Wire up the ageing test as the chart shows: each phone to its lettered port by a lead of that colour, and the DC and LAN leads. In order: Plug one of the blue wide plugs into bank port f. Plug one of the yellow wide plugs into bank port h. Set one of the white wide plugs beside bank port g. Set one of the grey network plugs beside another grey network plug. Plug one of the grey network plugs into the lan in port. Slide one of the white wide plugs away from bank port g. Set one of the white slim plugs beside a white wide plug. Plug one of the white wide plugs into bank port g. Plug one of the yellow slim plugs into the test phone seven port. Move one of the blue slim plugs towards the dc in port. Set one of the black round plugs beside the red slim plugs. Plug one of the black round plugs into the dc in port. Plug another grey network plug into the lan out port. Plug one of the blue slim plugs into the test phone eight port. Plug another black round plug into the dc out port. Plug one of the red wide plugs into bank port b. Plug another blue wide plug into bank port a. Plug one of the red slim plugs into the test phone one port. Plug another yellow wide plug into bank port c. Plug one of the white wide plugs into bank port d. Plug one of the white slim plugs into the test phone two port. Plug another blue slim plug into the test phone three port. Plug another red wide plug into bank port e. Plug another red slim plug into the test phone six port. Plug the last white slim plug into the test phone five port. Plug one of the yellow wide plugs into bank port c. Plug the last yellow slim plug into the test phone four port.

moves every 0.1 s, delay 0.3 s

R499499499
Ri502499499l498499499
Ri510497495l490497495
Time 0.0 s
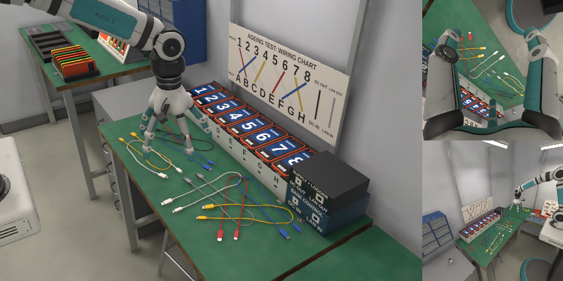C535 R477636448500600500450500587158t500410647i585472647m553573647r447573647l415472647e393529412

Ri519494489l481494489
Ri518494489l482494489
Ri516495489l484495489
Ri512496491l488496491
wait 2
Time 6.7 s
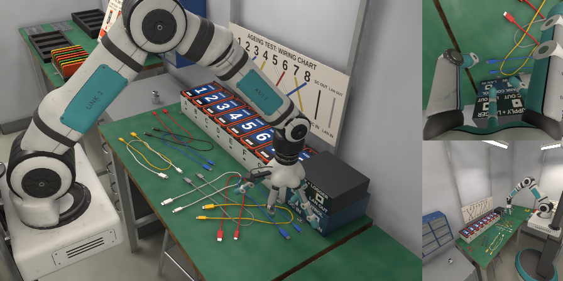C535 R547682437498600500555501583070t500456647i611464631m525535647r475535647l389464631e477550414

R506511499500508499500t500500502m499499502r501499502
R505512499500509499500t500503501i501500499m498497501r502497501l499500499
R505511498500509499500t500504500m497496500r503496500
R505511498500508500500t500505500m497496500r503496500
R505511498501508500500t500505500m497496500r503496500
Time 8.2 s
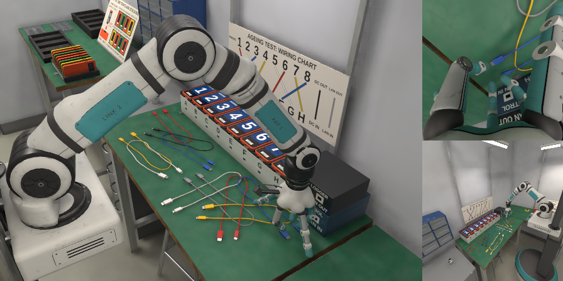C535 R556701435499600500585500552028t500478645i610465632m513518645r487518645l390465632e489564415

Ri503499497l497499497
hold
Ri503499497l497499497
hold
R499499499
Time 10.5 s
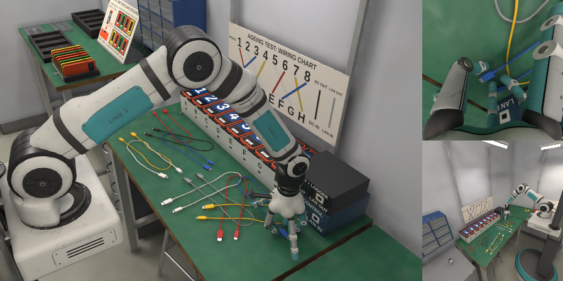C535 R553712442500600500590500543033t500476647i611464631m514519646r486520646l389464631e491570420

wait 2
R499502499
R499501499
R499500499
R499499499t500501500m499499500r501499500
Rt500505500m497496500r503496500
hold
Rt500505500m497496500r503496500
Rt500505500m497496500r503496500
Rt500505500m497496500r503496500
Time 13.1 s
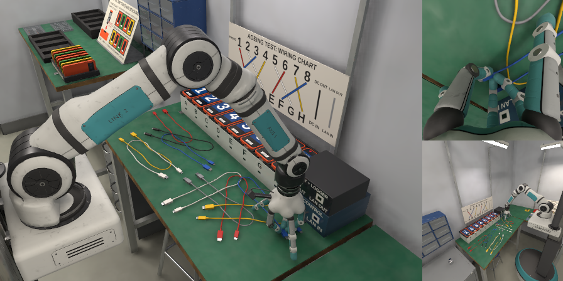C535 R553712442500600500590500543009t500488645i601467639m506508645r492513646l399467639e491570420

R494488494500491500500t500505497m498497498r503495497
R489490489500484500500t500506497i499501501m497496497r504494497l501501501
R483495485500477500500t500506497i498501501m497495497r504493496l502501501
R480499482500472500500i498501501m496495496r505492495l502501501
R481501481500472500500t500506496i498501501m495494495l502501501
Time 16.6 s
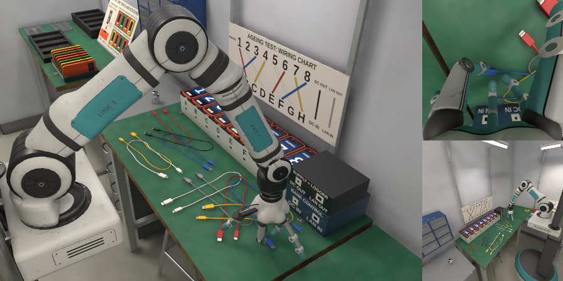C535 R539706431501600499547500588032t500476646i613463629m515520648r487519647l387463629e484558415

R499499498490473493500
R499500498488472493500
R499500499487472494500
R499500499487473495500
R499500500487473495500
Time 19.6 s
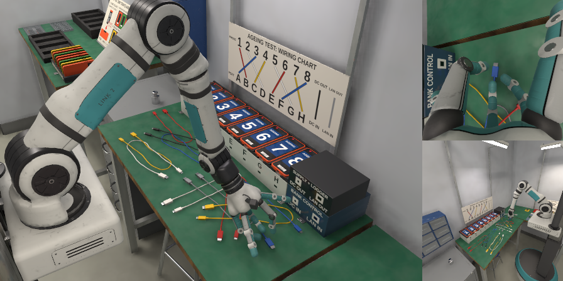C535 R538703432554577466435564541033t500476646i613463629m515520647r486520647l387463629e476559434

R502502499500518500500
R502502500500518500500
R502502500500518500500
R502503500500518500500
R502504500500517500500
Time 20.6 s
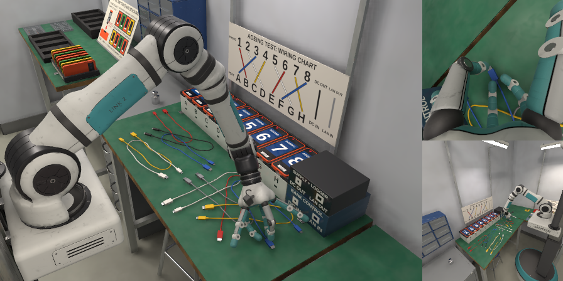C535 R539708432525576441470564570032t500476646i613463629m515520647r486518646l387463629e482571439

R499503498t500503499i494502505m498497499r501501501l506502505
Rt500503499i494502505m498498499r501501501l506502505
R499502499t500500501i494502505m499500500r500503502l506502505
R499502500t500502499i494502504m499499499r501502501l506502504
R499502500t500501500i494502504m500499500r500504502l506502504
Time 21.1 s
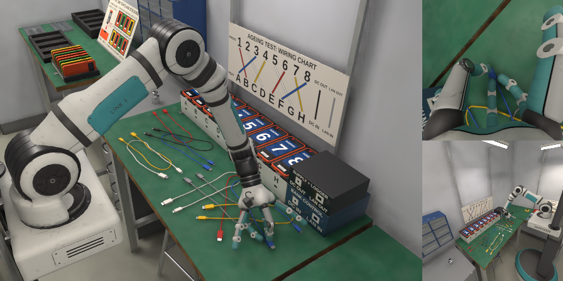C535 R539710432525576441470564570019t500481644i607465634m511515644r490511642l393465634e483573440

R499503500t500502499i494502504m499498499r501503502l506502504
R499503500t500500501i494502504m500500501r499505503l506502504
R498503500t500501500i493502504m499499500r500505503l507502504
Rt500500501i494502503m500501501r499506504l506502503
R499503499t500502499i495502502m499500500r500505503l505502502
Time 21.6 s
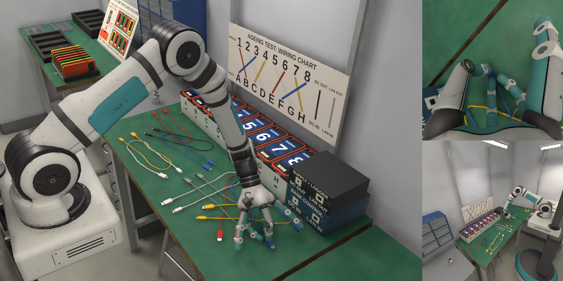C535 R539711433525576441470565570014t500483644i598468640m510513644r491507641l402468640e483574441

R499503499t500501500m500501501r499506504
Rt500502499i499501501m499500500r500505503l501501501
Rt500502499i499500501l501500501
Rm499501500
hold
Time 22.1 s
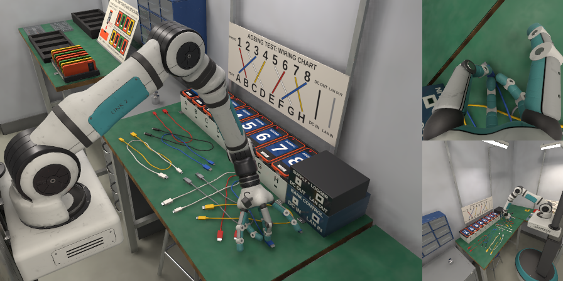C535 R539711434525576441470565570010t500485644i590471644m509510643r492506640l410471644e483574441

hold
Rm499501501
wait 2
Rt500501500r500505503
hold
Rm499501500
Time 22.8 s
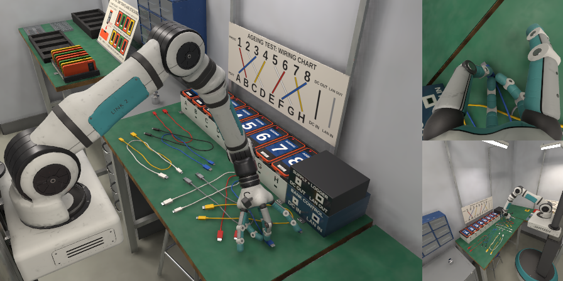C535 R539712434525577441470564570008t500486643i589471645m508509643r493506640l411471645e483574442

hold
Rr500504503
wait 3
Rt500501500
hold
Rm499500500
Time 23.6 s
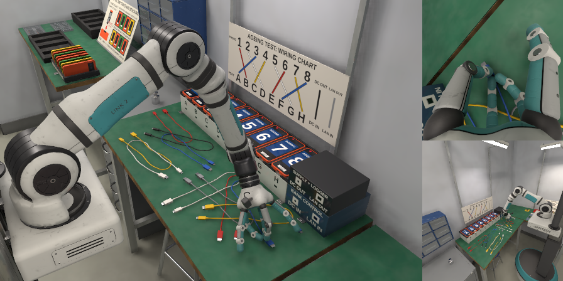C535 R539712434525576441470564570005t500488643i589471645m508509643r494506640l411471645e483574442

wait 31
R500498498
R500495498
R500492498m499500500r499503503
R500490498
R500488499t500501500
R499488499t500497504i524493484m501503503r499503503l476493484
R499493499t500498504m500501503r500501503
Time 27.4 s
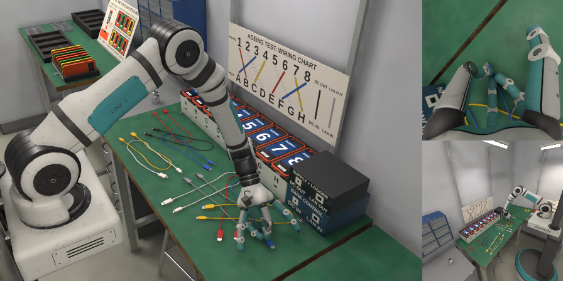C535 R539710434525576441470564570007t500488643i589471645m508510643r493508643l411471645e482573441

Rt500500502r501499502
R500499499t500504501m498497501r503497501
Rt500505500m497496500r503496500
Rt500505500m497496500r504495500
Rt500506499m496495499r505494501
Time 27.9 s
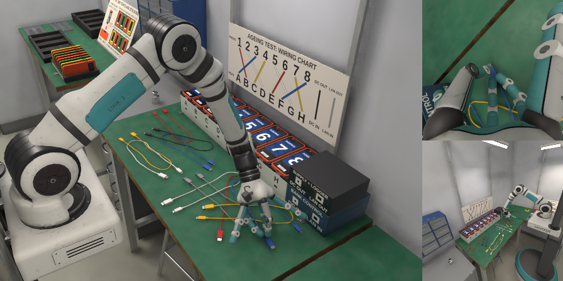C535 R538706434525576441470565570010t500487647i612464630m508511647r492510647l388464630e481570440

Rt500505500m495494502
Rt500502499m495496500r504496498
Rt500503497i499500501m495496495r506494496l501500501
R500499499t500501498i499500500m498501497r504497497l501500500
R500498499t500501499m497500496r503499497
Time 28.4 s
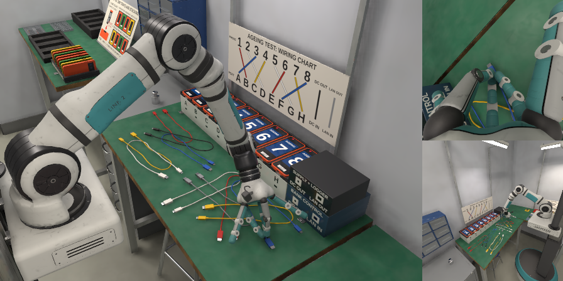C535 R538706434525576441470565570000t500494647i613464629m507507651r494506650l387464629e481570440

Rt500496500i501499498m499503498r500504497l499499498
R499498498t500498500i502499498m498500498r500503498l498499498
R499498498t500496500i502499498m500503499r499504498l498499498
R500497499t500498501m499501500r501502500
Rt500495501i504499496m501504500r499504500l496499496
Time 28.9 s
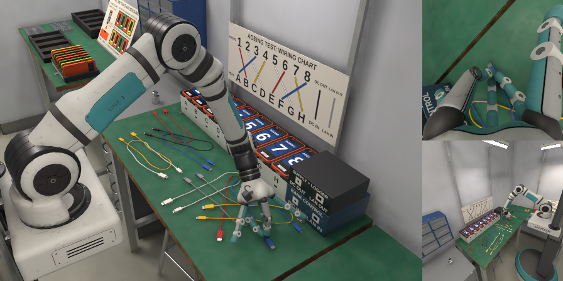C535 R539705434525576441470565570002t500492646i609464633m507507647r493506648l391465633e481570440

R500498499t500498500i504499496m500502500r500502500l496499496
R500498499t500496500m502504500r498504500
Rt500499500i502499498m500501500r500501500l498499498
R499498499t500496500m502503500r498503500
R499497499t500499500m501501500r499501500
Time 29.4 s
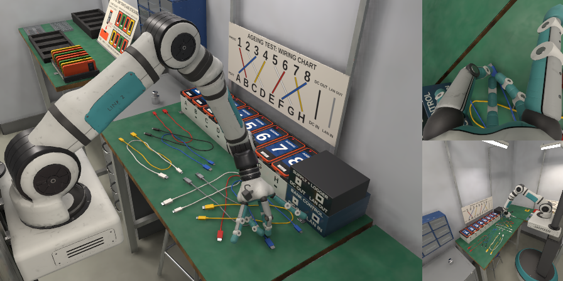C535 R539705434525576441470565570010t500487647i609465633m508511647r492510647l391465633e480569440

Rt500496500i504499496m503503500r497504500l496499496
Rt500494500m504505500r496506500
Rt500492500m505507500r495507500
Rm504505500
hold
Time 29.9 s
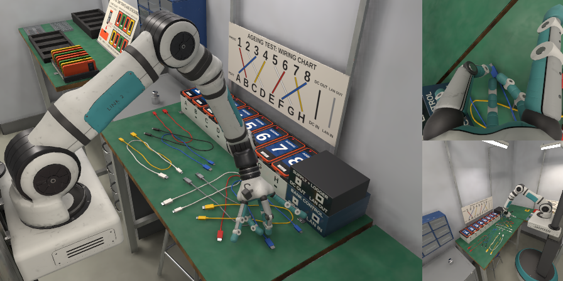C535 R538704434525576441470565570018t500483647i609464633m510514647r490514647l391464633e480569440

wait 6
R501499499
R502498499
R503498499
R503498499501499500500
R503498499
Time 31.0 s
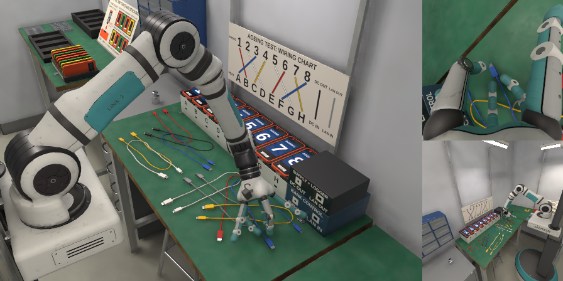C535 R539704434525576441470565570033t500476647i609465633m514520647r485520647l391465633e480569440

hold
R501498499
hold
hold
hold
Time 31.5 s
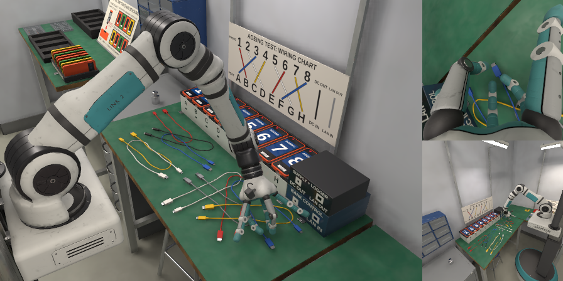C535 R540703434526577441469564570033t500476647i609465633m514520647r485520647l391465633e480568439

R500507497
R501514496
R501515497
R500511498t500502500m499499500r501498500
R500506499t500503499m498498499r502498499
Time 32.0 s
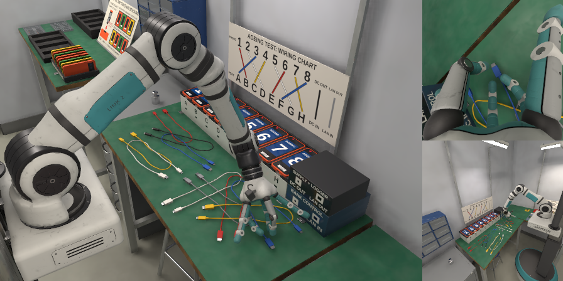C535 R541705433526577441469564570033t500476647i609465633m514520647r485520647l391465633e481569439

R500503499t500506498i501500499m497496498r504495498l499500499
R499501500t500502500i504499496m498498500r502498500l496499496
R499501500t500501500m500499500r500499500
R499501500t500503499i503499498m498497499r502498499l497499498
R499502500t500501501i505498496m499500501r501499501l495498496
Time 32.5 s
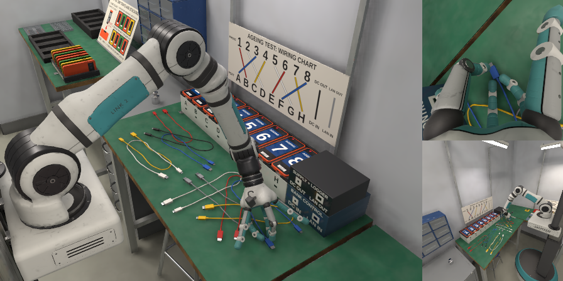C535 R541710433526577441469564570025t500480645i608465634m512517646r488517646l392465634e483573440

R499502500t500503501m498498501r502498501
R499502500t500503501r502498501
R499502500t500505500m497498501r503498501
R499502500t500505500m497498501r503498501
R499503500t500504500m497498501r503498501
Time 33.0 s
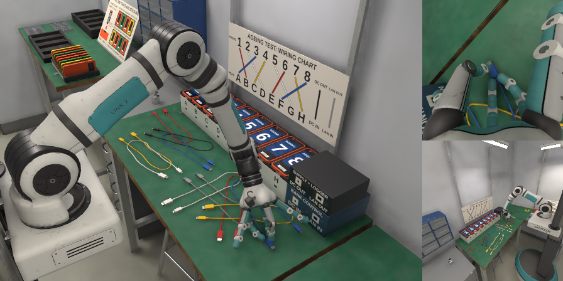C535 R541711434526577441469564570018t500482647i611464630m511513646r490513646l388464630e483574441

R499503500t500503499i501500499m498500500r502500500l499500499
R499503499t500506497i499501501m496498498r504497498l501501501
R499502499t500508496i495502504m495497497r505497497l505502504
Ri493502506m495498498l507502506
Rt500501499i494502505m497501499r503500499l506502505
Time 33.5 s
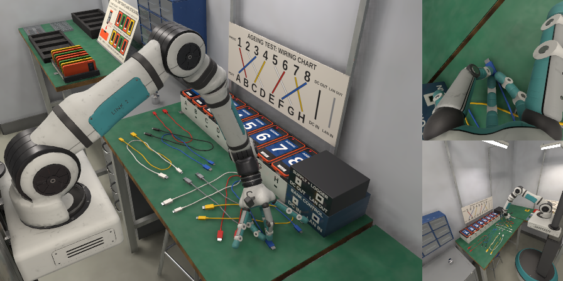C535 R540712435526577441469564570006t500489646i611464631m509507645r492507646l389464631e483575441

Rt500502499i497501503m496500499r504499499l504501503
Ri497501502
Rm496499499l502501502
Rt500503498i497501502r505499498
Ri496501502
Rm495499498
Ri497501502l499499499
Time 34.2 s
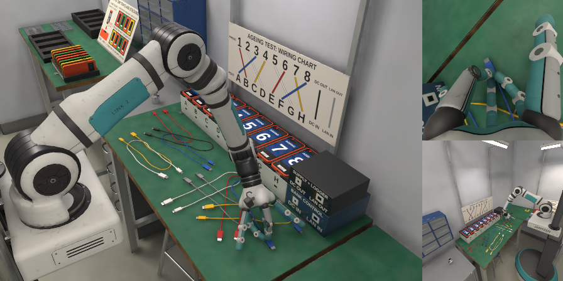C535 R540712435526577441469564570001t500493644i601467639m508505644r493505645l399467639e483575442

Ri496501502
hold
hold
Ri497501501
Ri497501501
Ri497501501
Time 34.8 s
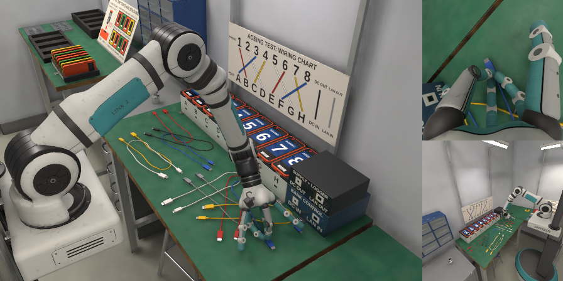C535 R540712435526577441469564570000t500494644i593470644m508505644r493505645l403468642e483575442

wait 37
R500497499
R500494499
R500491499
R499490498
R499489498
R500489499
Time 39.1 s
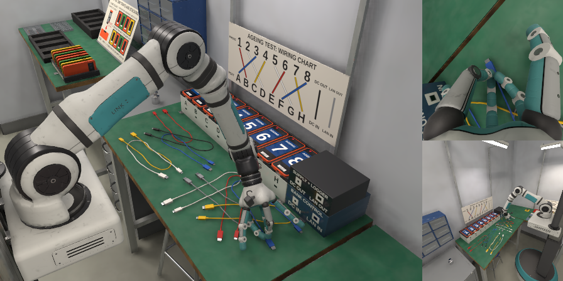C535 R540711435526577442469564570000t500494644i589471645m508505645r493505645l402468641e483574441

R500492499
hold
hold
hold
hold
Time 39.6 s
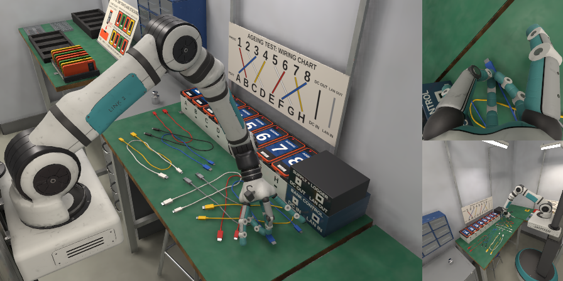C535 R540706435526577441469564570000t500494644i589471645m507506645r493505645l402468641e481571440

Rl498500499
hold
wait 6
R497496503500497500500
R493493509501493500500
R489488517503488501500
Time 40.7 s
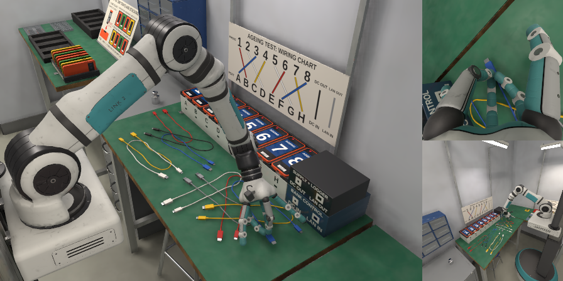C535 R540706435526577441469564570000t500494644i589471645m507506645r493505645l400468640e481571440

R485484523504483501500
R482482527503479501500
R481483529503478501500
R481485530503477501500
R481486530503477501500
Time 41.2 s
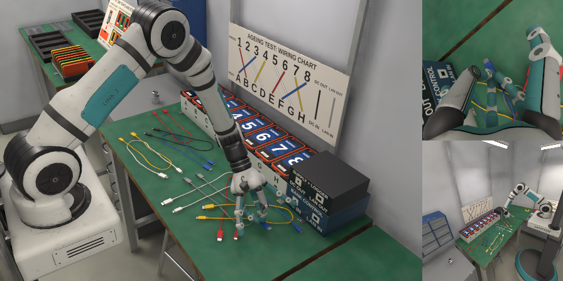C535 R535701444537579451454561565000t500494644i589471645m507506645r493505645l400468640e475564441

R481489530503477500500
R481491530502478500500
R480493530501478500500
R481495531501478499500
R481497532501477499500
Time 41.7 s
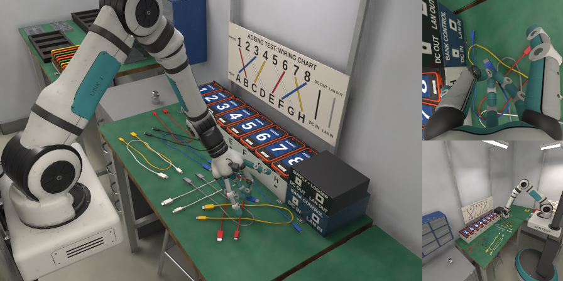C535 R525694461552581474430558542000t500494644i589471645m507506645r493505645l400468640e462553442

R480499532501477499500
R480502531500478498500
R481504531500479498500
R481506532500479498500
R481508531500480497500
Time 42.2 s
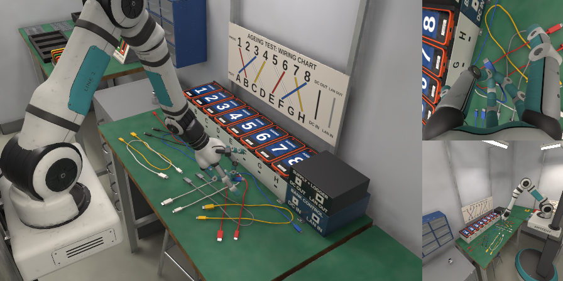C535 R515692480560580499420559510000t500494644i589471645m507506645r493505645l400468640e454550444

R481510530500480497500
R482512530499480497500
R484513529500481496500
R488513526500483496500
R499510517501487497500
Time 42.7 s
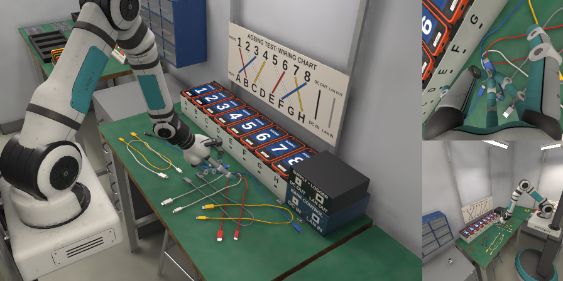C535 R505697498560577520425563479000t500494644i589471645m507506645r493505645l400468640e450553451

R512505508501492498500
R522502499
R526500496500498500500
R522499495
R514498496
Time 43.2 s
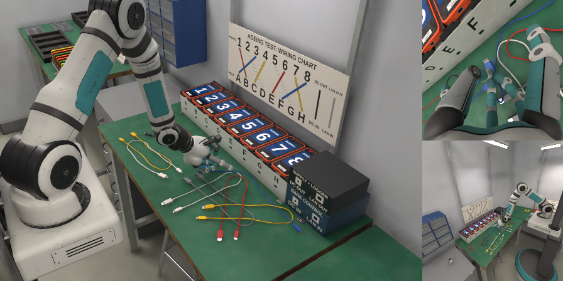C535 R505703509558574534436567462000t500494644i589471645m507506645r493505645l400468640e451560457

R506498498
hold
R500499499
hold
hold
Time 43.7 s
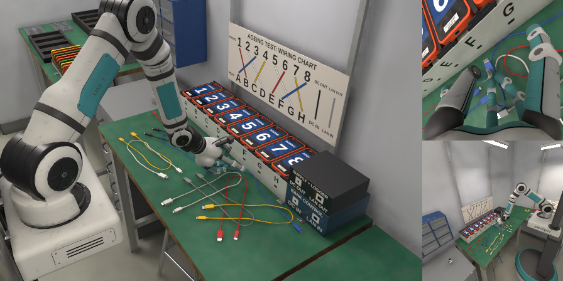C535 R513703507557574534437567461000t500494644i589471645m507506645r493505645l400468640e457561454

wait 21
R502500500501500499500
R505500502502500498500
R509502505503499496500
R511503507504499494500
R509502506503499495500
R506500503502500497500
R503500500501500498500
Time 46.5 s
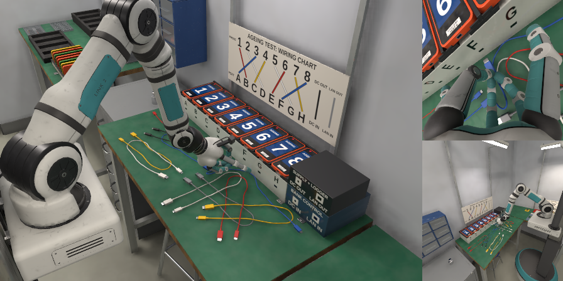C535 R515703509559572537439570463000t500494644i589471645m507506645r493505645l400468640e458563455

hold
hold
hold
hold
R500498499
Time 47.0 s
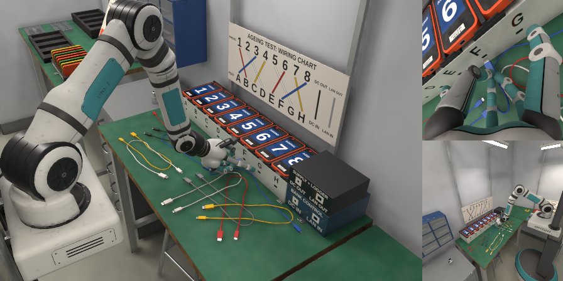C535 R518704511563567539443574464000t500494644i589471645m507506645r493505645l400468640e460566457

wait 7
R501499500
R503499501
R504499501
R503499501
R502500501
R501501501
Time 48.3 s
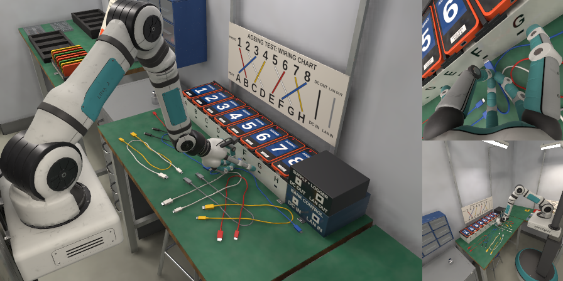C535 R519704512563567539443574464000t500494644i589471645m507506645r493505645l400468640e460567457

R501502500
R501501500
R502501500
R502501501
hold
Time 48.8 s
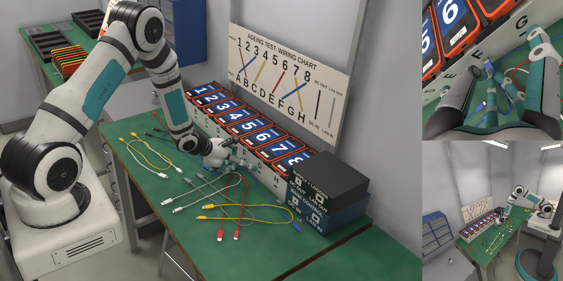C535 R520705513563567539443574464000t500494644i589471645m507506645r493505645l400468640e461568458

R501499500
R501498500
hold
R501498500
hold
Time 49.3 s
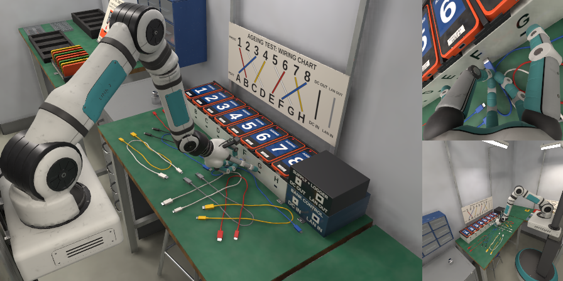C535 R521706513563567539443574464000t500494644i589471645m507506645r493506645l400468640e461569458

hold
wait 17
R499498499
R498498498
R499499498
Rm496498498
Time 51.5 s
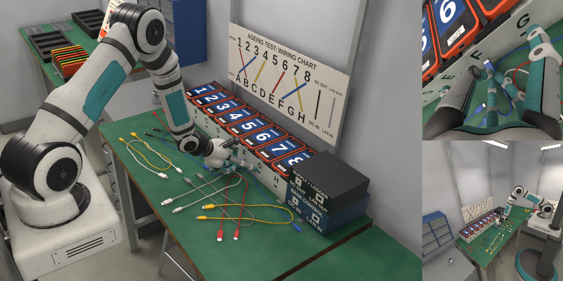C535 R521706513563567539443574464001t500494643i589471645m508506645r493506645l400468640e461569458

R502499499
R502499500
hold
R501498500
hold
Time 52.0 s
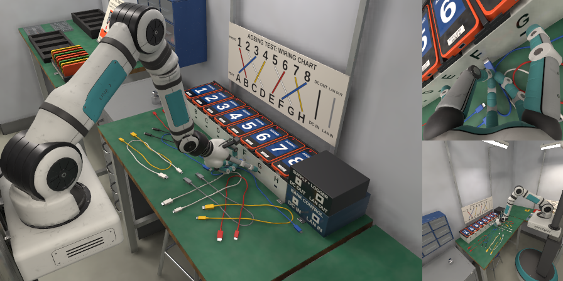C535 R521706513563567539443574464001t500494643i589471645m507506645r493506645l400468640e461569458

hold
hold
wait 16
R500495499502500497500
R500493499504500495500
R500492500504500495500t500502499
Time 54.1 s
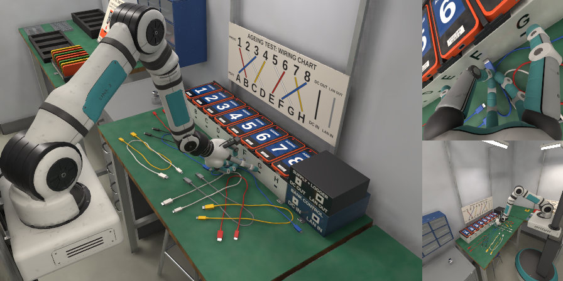C535 R521706513563567539443574464001t500494643i589471645m508506645r493506645l400468640e461569458

R500493501503500495500
hold
hold
R502499500501500498500
R502499501502500497500
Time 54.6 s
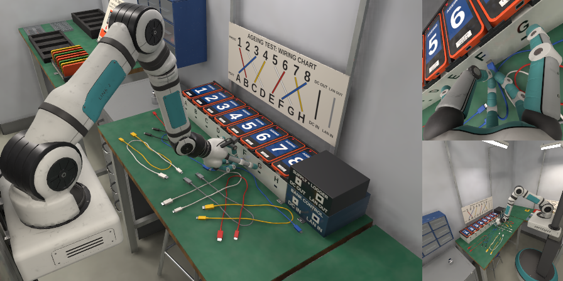C535 R521703513567561542448579468001t500494643i589471645m508507645r493507645l400468640e460569459

R503500502505500492500
R504500502508500488500t500500501i503499499m496499498r503498498l498499499
R506501503509500486500i506498497l497499498
R507500504509500486500i506498497m496498498l497499497
R508499505509500487500t500500499i505499497l496499497
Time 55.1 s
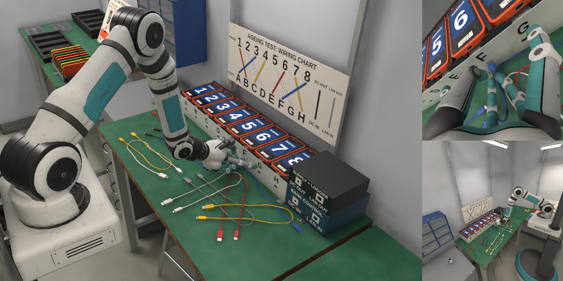C535 R521704513572554544455584471001t500495643i589471645m508507646r493507646l400468640e460571460

R507500504508500488500i504499498
Rr504498499
R508498505503500496500t500501500i501500500m496498499l498499498
Rt500502499i497501502m495498499r505498499l500499499
Rt500503498i495501502m495498498r505497498l501500500
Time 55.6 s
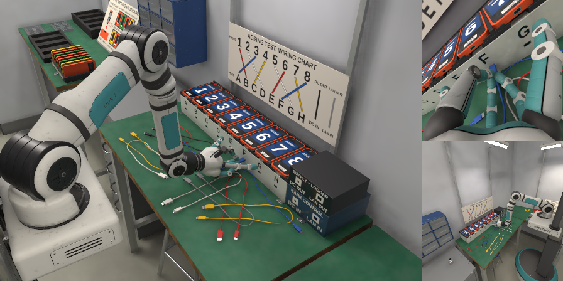C535 R522704514581532550473595483002t500494644i597469641m508507645r493506645l398467639e462584466

Rt500503498i496501502
Ri496501502m495498498l498499499
Rt500502499i496501502l497499498
hold
hold
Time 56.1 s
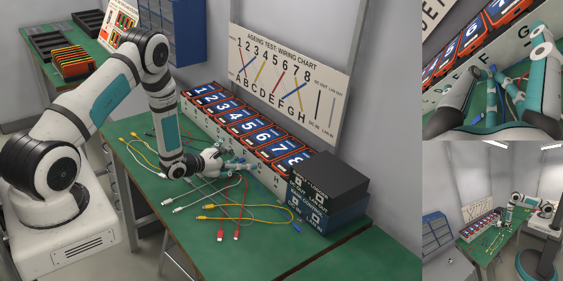C535 R522704514581530550474595484001t500494643i593470643m508506644r493505645l403469642e462585467

R510497506l500501500
R511497507l501500500
Rl501500501
Rl503501502
hold
Rl501500501
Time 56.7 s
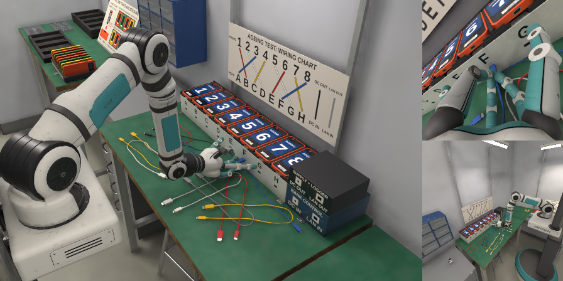C535 R522704514581531550474595483000t500494644i590471645m508506644r493505644l401468641e462585467

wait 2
Rl498500499
hold
Rl498500499
R509497505501500500500
R506497504500500501500t500501500m496500500r504500500
R502497501500500502500t500502499m495499499r505498499
R499497500499500502500t500501499m496500499r504499499l499499499
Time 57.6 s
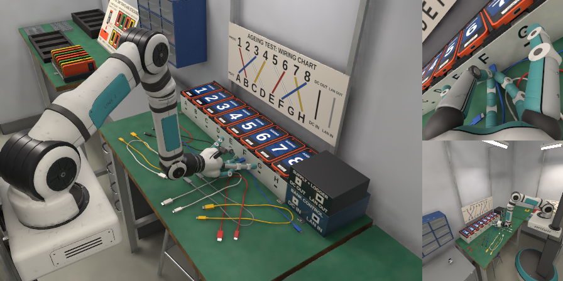C535 R522704514581531550474595483000t500494644i590471645m508506644r493505644l401468641e462585466

R498498499498500503500t500495503i518494489m498503502r501503502l490496491
R498498498498500503500t500493503m499506502r499506502
R498497498499500503500t500494502i514496491m499506502r499507502l489497491
R498497498499500503500i509497492m499506501r499506501
R498498498498500503500t500496500i507498494m501507500r498506500l494498495
